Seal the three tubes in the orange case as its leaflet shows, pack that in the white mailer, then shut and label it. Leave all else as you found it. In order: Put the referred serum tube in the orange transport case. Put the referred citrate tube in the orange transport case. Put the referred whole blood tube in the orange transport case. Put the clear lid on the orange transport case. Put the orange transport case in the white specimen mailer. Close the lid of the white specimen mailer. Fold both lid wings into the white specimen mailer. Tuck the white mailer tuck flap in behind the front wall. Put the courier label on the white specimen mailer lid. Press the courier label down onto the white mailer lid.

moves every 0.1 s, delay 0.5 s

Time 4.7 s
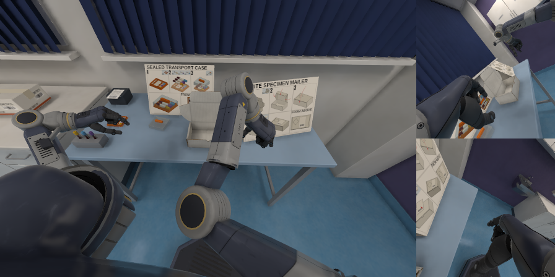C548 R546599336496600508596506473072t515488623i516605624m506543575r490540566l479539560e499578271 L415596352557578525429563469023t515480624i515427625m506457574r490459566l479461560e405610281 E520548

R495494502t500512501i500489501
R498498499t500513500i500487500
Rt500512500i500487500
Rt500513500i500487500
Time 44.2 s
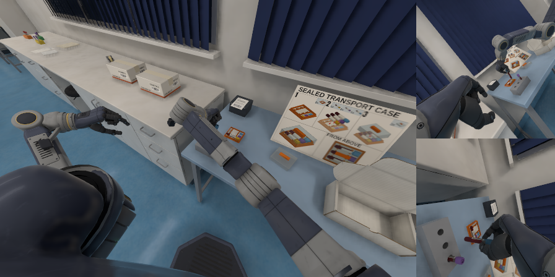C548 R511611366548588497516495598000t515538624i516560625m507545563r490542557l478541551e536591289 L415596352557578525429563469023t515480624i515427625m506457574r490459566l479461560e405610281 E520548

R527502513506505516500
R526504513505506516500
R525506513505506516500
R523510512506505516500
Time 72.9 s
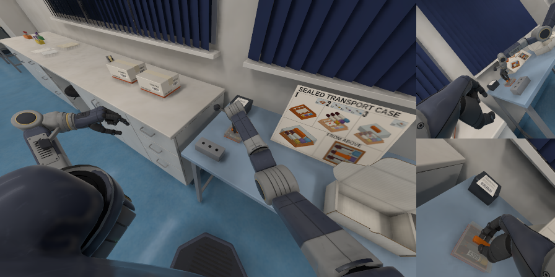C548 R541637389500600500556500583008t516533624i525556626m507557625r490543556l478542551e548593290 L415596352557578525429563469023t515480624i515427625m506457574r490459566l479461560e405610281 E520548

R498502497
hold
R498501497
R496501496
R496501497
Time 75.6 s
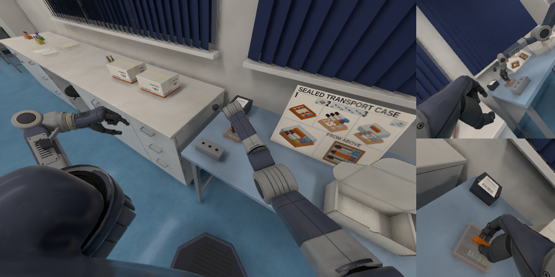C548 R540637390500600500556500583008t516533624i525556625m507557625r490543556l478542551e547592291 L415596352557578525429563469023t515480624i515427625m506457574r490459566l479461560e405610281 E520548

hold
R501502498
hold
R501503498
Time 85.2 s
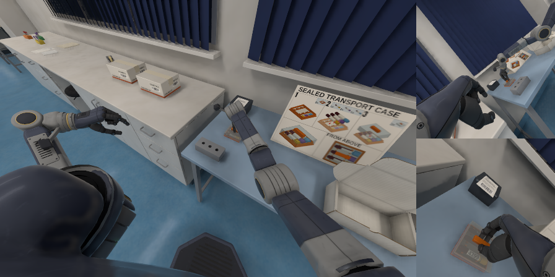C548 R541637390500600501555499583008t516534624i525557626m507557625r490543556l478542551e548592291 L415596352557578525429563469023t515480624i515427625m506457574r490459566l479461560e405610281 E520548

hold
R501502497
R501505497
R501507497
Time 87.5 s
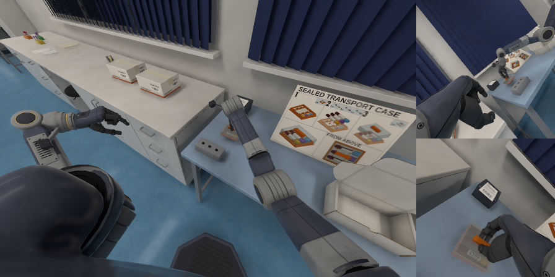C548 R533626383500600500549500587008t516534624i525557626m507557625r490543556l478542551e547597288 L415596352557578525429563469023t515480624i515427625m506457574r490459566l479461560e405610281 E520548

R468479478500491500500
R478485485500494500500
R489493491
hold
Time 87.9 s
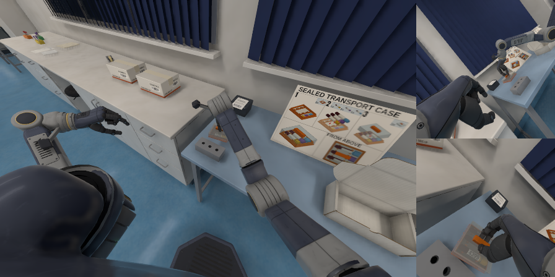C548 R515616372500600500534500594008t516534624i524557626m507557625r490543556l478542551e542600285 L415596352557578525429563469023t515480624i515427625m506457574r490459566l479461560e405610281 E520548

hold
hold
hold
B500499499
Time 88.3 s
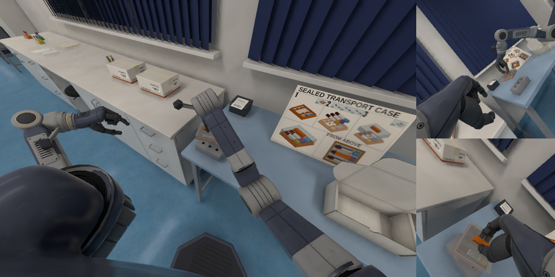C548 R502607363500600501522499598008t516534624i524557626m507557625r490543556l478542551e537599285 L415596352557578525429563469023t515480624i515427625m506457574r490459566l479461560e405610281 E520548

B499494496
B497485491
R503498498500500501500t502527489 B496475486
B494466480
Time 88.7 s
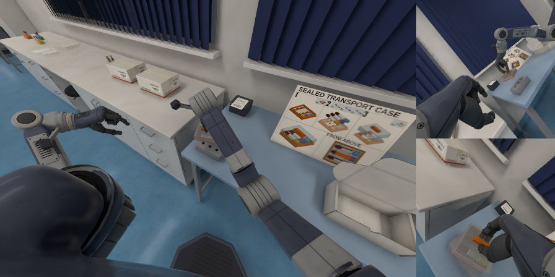C548 R500607362500600500521500598008t516534624i524557626m507557625r490543556l478542551e536599285 L415596352557578525429563469023t515480624i515427625m506457574r490459566l479461560e405610281 E520548

B493459475
B491452470
R500499498 B490445467
B488440464
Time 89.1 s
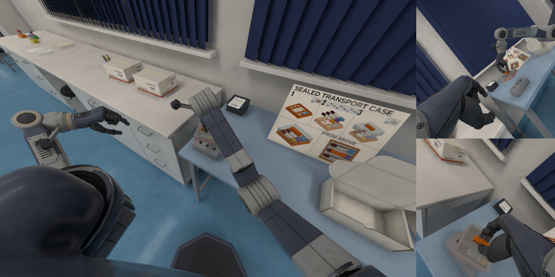C548 R501607362500600500521500598008t516534624i524557626m507557625r490543556l478542551e537599285 L416597351558578525429563469023t515480624i515427625m506457574r490459566l479461560e405610280 E520548

B487437461
B487435459
B487433459
B487433460
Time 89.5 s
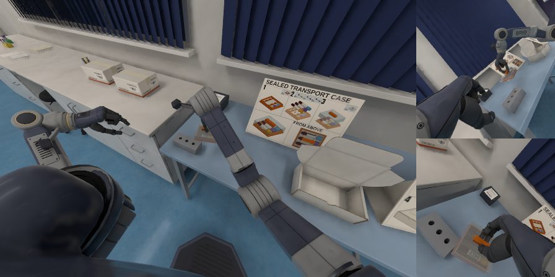C548 R501607362499600500521500598008t516534624i524557626m507557625r490543556l478542551e534599286 L416596351557578525429563469023t515480624i515427625m506457574r490459566l479461560e402610280 E520548

B487435460
B488438461
B489441464
B490447468
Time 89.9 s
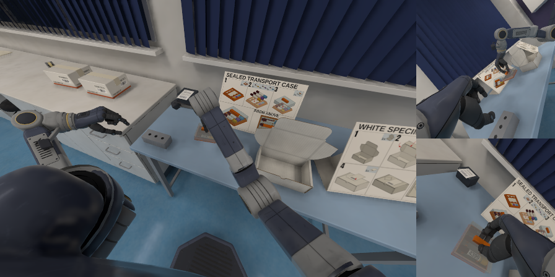C548 R501607362499600500521500598008t516534624i524557626m507557625r490543556l478542551e532599287 L415596351557578525429563469023t515480624i515427625m506457574r490459566l479461560e401610281 E520548

B491453472
B493461476
B494469481
B496478486
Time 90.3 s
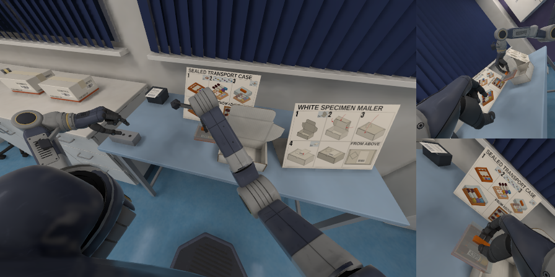C548 R500607362499600500521500598008t516534624i524557626m507557625r490543556l478542551e532599287 L415596352557578525429563469023t515480624i515427625m506457574r490459566l479461560e401610281 E520548

B498486492
hold
hold
hold
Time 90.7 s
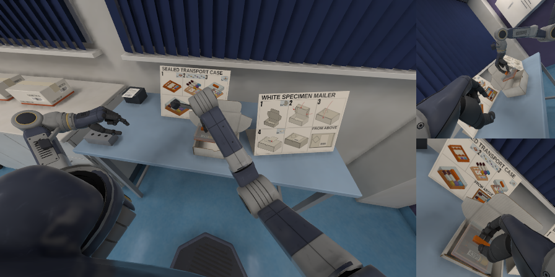C548 R500607363499600500521500598008t516534624i524557626m507557625r490543556l478542551e533599286 L415596352557578525429563469023t515480624i515427625m506457574r490459566l479461560e402610282 E520548

hold
hold
hold
hold
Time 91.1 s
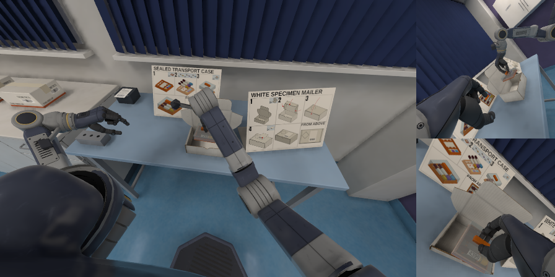C548 R500607363499600500521500598008t516534624i524557626m507557625r490543556l478542551e535599285 L415596352557578525429563469023t515480624i515427625m506457574r490459566l479461560e404610281 E520548

hold
hold
hold
hold
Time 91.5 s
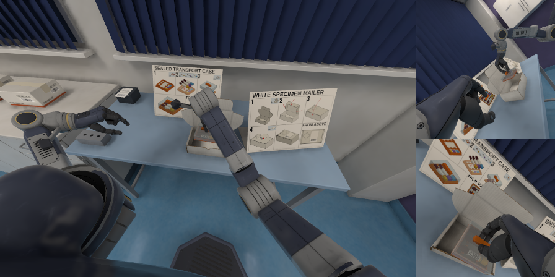C548 R501607362499600500521500598008t516534624i524557626m507557625r490543556l478542551e536599285 L415596352557578525429563469023t515480624i515427625m506457574r490459566l479461560e405610281 E520548

hold
E499498
E497493
E495490
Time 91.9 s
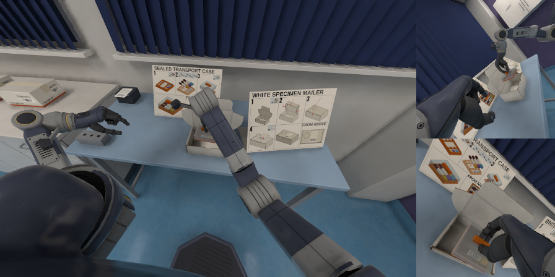C548 R501607362499600500521500598008t516534624i524557626m507557625r490543556l478542551e537599285 L415596352557578525429563469023t515480624i515427625m506457574r490459566l479461560e405610281 E520548

hold
hold
hold
hold
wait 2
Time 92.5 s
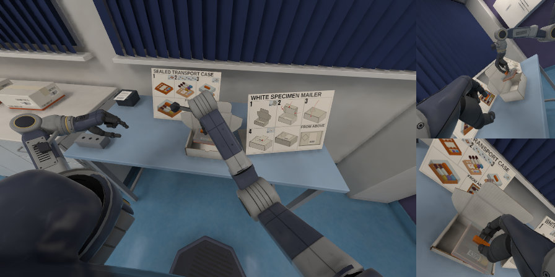C547 R499607362499600500520500598008t516534624i524557626m507557625r490543556l478542551e536599285 L414597351557578526429563468023t515480624i515427625m506457574r490459566l479461560e405610280 E520547

hold
R506505506502498499500
R510511513503496499500
R509516516501496500500i497487495
R505516515498496500500
R502509509
R500502502
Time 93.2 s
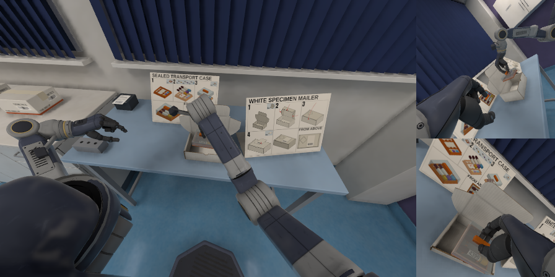C546 R498608362499600500520500598008t516534624i524557626m507557625r490543556l478542551e535599285 L413597350557578526429563467023t515480624i515427625m506457574r490459566l479461560e404610279 E519546

hold
hold
R501499499
hold
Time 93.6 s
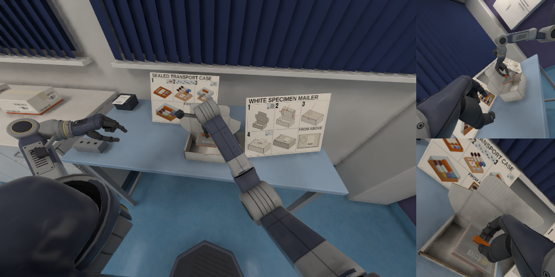C546 R501614369500600500514500599008t516534624i524557626m507557625r490543556l478542551e538600285 L413597350557578526429563467023t515480624i515427625m506457574r490459566l479461560e404611279 E519546

hold
hold
R501506499500499501500
R501516500
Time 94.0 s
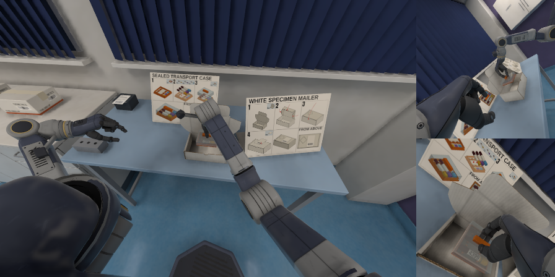C546 R501615369500600500513500599008t516534624i524557626m507557625r490543556l478542551e538600285 L413597350557578526429563467023t515480624i515427625m506457574r490459566l479461560e404611279 E519546

R501526500
R500531500
R500533499
R500529498
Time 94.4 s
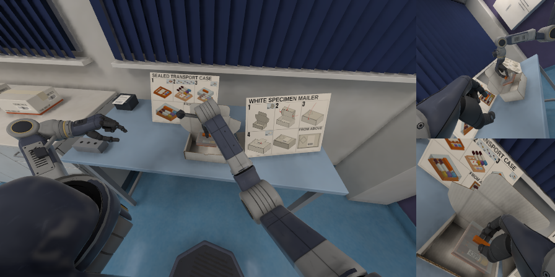C546 R501615370500600500513500599008t516534624i524557626m507557625r490543556l478542551e538600285 L413597350557578526429563467023t515480624i515427625m506457574r490459566l479461560e404611278 E519546

R501521498
R501512498
R501506499
R500504499
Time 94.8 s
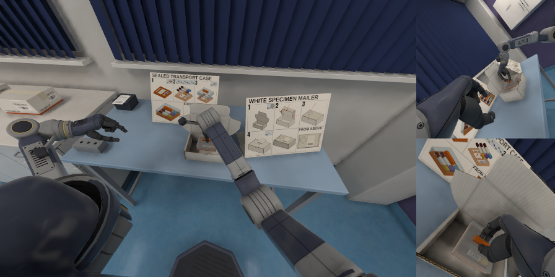C546 R501626370500600500512500599008t516534624i524557626m507557625r490543556l478542551e539604283 L413597350557578526429563467023t515480624i515427625m506457574r490459566l479461560e404611279 E519546

hold
R501500498
hold
hold
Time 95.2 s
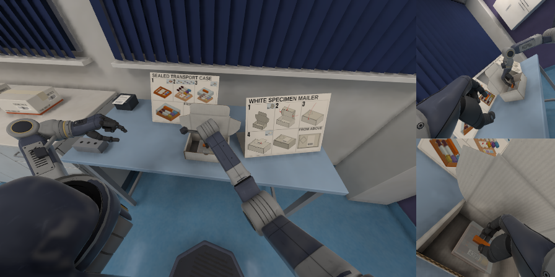C546 R501636370500600500512500599008t516534624i524557626m507557625r490543556l478542551e540607280 L413597350557578526429563467023t515480624i515427625m506457574r490459566l479461560e404610279 E519546

R501501498t501514495i499493497m499494497
Rt500501500i500499500m500499500
Rt500499500i500502500m500501500
Rt500497500i500503500m500503500
Rt500497500i500504500m500504500
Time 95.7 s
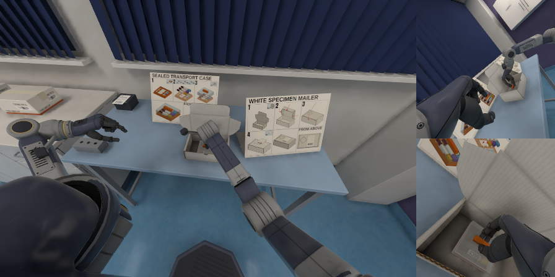C546 R501637370499600500512500599009t516533624i524557626m507557625r490543556l478542551e540608280 L413597350557578526429563467023t515480624i515427625m506457574r490459566l479461560e404611279 E519546

Rt500496500i500507500m500506500r500499502l500499501
Rt499495500i500507500r501497503l500500503
Ri500506500r500499505l500499503
R501495499i500504500r500499503l501498506
R500486499r500501505
R500474498t500502500i500499500m499499500r500499506l501499505
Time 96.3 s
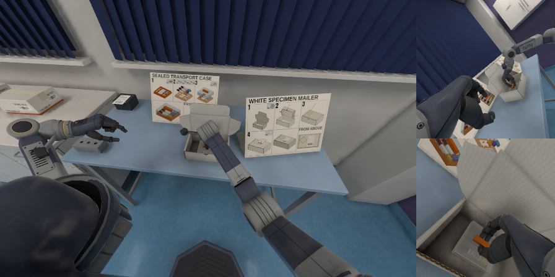C546 R501637370499600500512500599014t516531624i524560625m507561625r490543556l478542551e540608280 L413597350557578526429563467023t515480624i515427625m506457574r490459566l479461560e404611279 E519546

R500464494t501509499i500496500m499496499r500499503l501500501
R499457487t500502500i500499500m500499500r500499502l500500501
R498455478t500508498i499496499m500497499r500500499l500500499
R497460475t499497501i500500501m500502501r500500501l500500501
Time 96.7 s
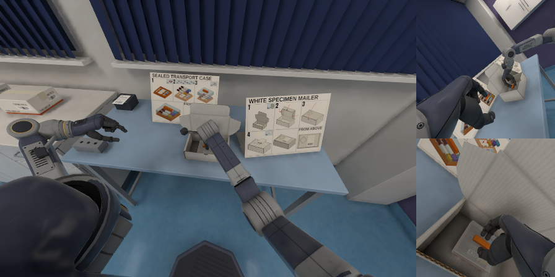C546 R501636370500600500512500599024t515527624i524567625m507565625r490541561l478540556e540607280 L413597350557578526429563467023t515480624i515427625m506457574r490459566l479461560e404610279 E519546

R498469479i500500501
R499481486i501501500
R500491493m500501500
hold
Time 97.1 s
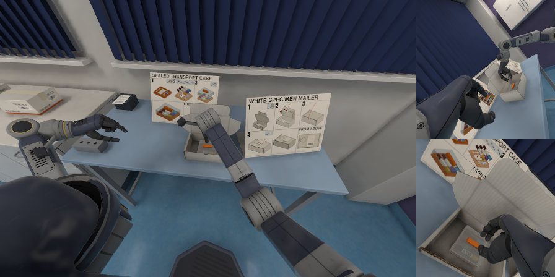C546 R501620367499600500512500599017t515531624i524565625m506562625r490540565l479539559e539604282 L413597350557578526429563467023t515480624i515427625m506457574r490459566l479461560e404610279 E519546

hold
hold
Rt501499500i500502501
Rt500490502i499512503m500492494
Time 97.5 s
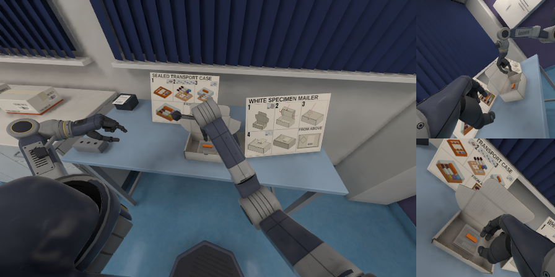C546 R500609359499600500512500599020t515529624i524564625m506564626r490540566l478539560e538603283 L413597350557578526429563467023t515480624i515427625m506457574r490459566l479461560e404611279 E519546

Rt500476502i497526503m499481477
Rt500469500i493534499m499482462
Rt501469497i495528496m500490461
Ri494516495m501498473
Rt500489497m501500488
Rm501499495
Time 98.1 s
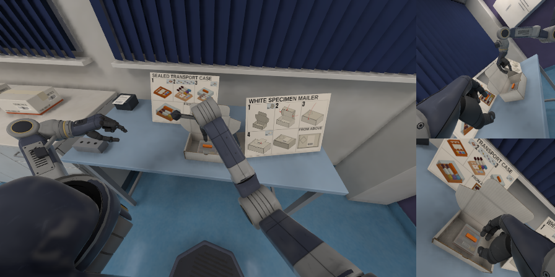C546 R500609359500600500512500599023t515527625i524568627m506562624r490540566l478539560e537603283 L413597350557578526429563467023t515480624i515427625m506457574r490459566l479461560e404610279 E519546

hold
hold
hold
hold
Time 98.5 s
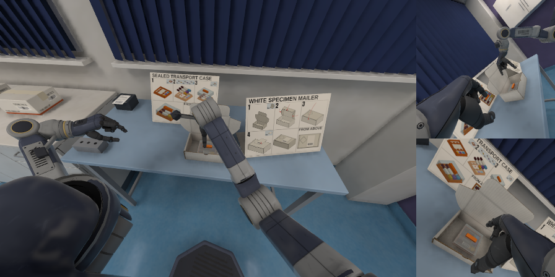C546 R500609359500600500512500599067t515492624i518603625m505544579r490540566l478539560e537603283 L413597350557578526429563467023t515480624i515427625m506457574r490459566l479461560e404610279 E519546

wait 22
R500499497501496498500t500513502i500487502 L506498502502502502500
R500498496502492497500t500518502i500481502 L512497506503503504500
R500497495502488495500t500516501 L517497510504504505500e497495505
R500496494502485494500t500512500i500487500 L519497511505505506500e494492504
R500496494503483494500t500512500i500488500 L521496512506506507500e496492508
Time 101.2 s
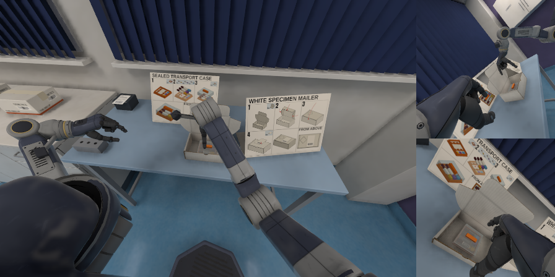C546 R500609359500600500512500599072t515488623i515606623m506543575r490540566l478539560e537603283 L413597350557578526429563467023t515480624i515427625m506457574r490459566l479461560e404610279 E519546

R500496494503483494500t500514500i500488500 L523495513506507507500
R500496494503483493500t500505500i500497500 L524496514506507508500
R500496494503483493500t501513498i501489498m500500497r500500498l501500498 L523497513506507508500
R500496494503484494500t500502500i500497500m499500500r500500501l501500500 L522497512506507508500
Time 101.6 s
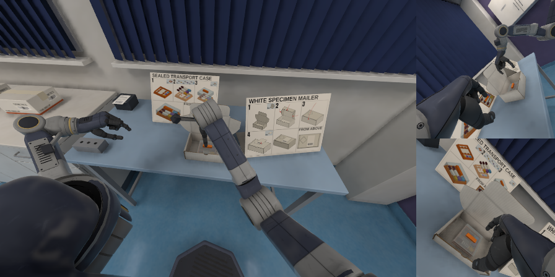C546 R499608358504600502501498600048t515503625i515589625m506543575r490540566l478539560e539604283 L417596353554580527425560473023t515480624i515427625m506457574r490459566l479461560e404610280 E519546

R501497494503484494500t500502500r500500501 L520497510506507508500
R503498495503483494500t500505499i500494499m500500501r500500501l500501500 L519497508507507508500
R504498497503483494500t500499500i500501500l500500501 L518499507506507508500
R506499500502484494500t500499500 L517499506506507508500
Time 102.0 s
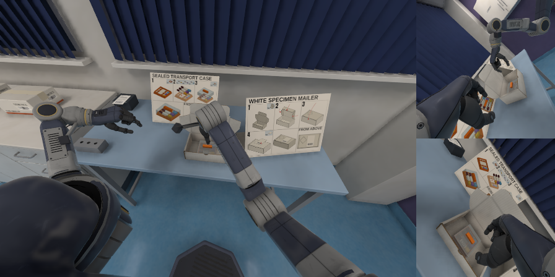C546 R499606356513599509475495597028t515517625i515576625m506543575r490540566l478539560e542605282 L427595359548583529416553486023t515480624i515427625m506457574r490459566l479461560e403607285 E519546

R509502503502484493500i499504501 L516500505506507508500
R511502505502483493500 L516501504506507508500
R511503505501483494500 L516500503506507508500e499493508
R512502505501483494500l500500499 L515500503506507508500
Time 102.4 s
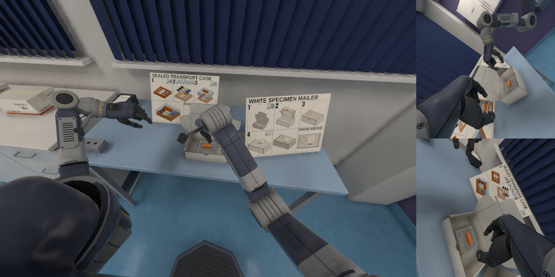C546 R500605355519597517451494587021t515521624i516572625m506543574r490540566l479539559e545607282 L435595364541586532410543500023t515480624i515427625m506457574r490459566l479461560e404604291 E519546

R513502505502483494500 L514500503505507508500
R513501505502483494500 L514500503505507508500
R514500505502483494500 L514500503506507508500
R515498505502483494500 L514499503506508508500
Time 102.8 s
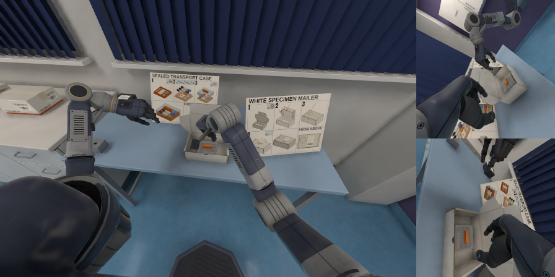C546 R503606357524594526430498572023t515521624i515573625m506543574r490540566l479539560e550607282 L442595367534587535406531513023t515480624i515427625m506457574r490459566l479461560e405602295 E519546

R516497504501483494500 L514499503505507508500
R517495504501483494500 L513499504505507508500
R519492504501483494500 L513499504506507508500
R520490504501483495500 L513498504506507509500
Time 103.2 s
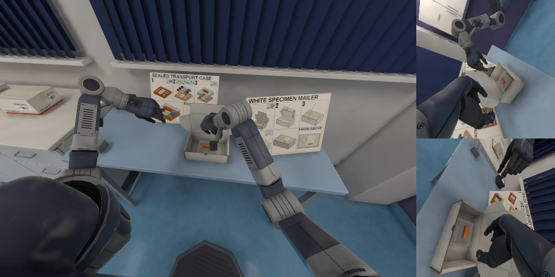C546 R508607360525591534414504551023t515521624i515573625m506543574r490540566l479539559e555606283 L448595369527588539405518525023t515480624i515427625m506457574r490459566l479461560e405598299 E519546

R521489504501483495500 L512498505505508509500
R521489504501483494500 L512498505505508508500
R520489504501483494500 L512498505505507508500
R521489504501483495500 L511497505505507508500
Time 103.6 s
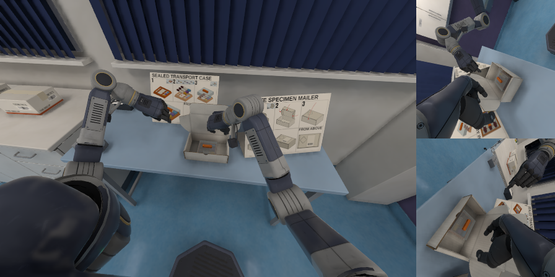C546 R515606363523587543405512527023t515521624i515573625m506543574r490540566l479539559e559603285 L453596372521587544407504537023t515480624i515427625m506457574r490459566l479461560e406595303 E519546

R521488503501483495500 L512497505505507508500
R521488503501483494500 L511497504505507508500
R520489504501484494500 L510498503504506507500e503489508
R516492503501488496500 L507498503503504505500
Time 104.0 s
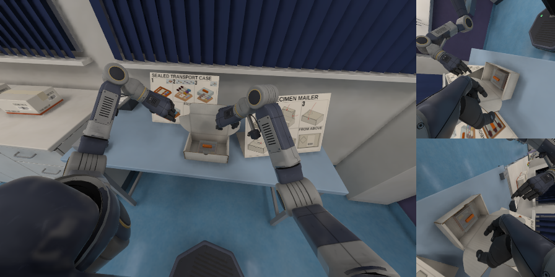C546 R523601365519585549402520502023t515521624i515573625m506543574r490540566l479539559e564597288 L458595375515586549413489547023t515480624i515427625m506457574r490459566l479461560e408591308 E519546

R510495501500492497500 L506498502503504504500
R506497500500496498500
R503498499500498499500 L502499499501501501500
hold
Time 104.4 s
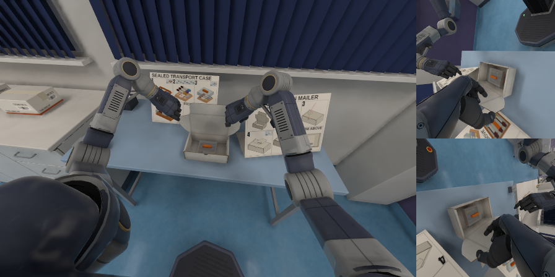C546 R532596367512583555407528477023t515521624i515573625m506543574r490540566l479539559e569590291 L463594377510584554421474555023t515480624i515427625m506457574r490459566l479461560e410586313 E519546

hold
hold
Re506496500
Re516492498
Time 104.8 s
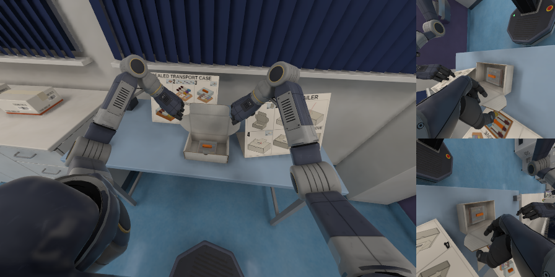C546 R537594369508582556412533465023t515521624i515573625m506543574r490540566l479539559e570585293 L465594379508582557425467558023t515480624i515427625m506457574r490459566l479461560e411584315 E519546

Re520488498
Re520486498
Re519484498
Re518482498
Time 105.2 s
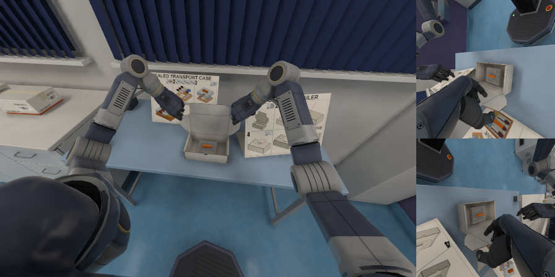C546 R537594369508582556413533464023t515521624i515573625m506543574r490540566l479539559e570584293 L465594379508582557426467558023t515480624i515427625m506457574r490459566l479461560e411584315 E519546

Re517482497
Re515482497
Re514480497
Re512480497
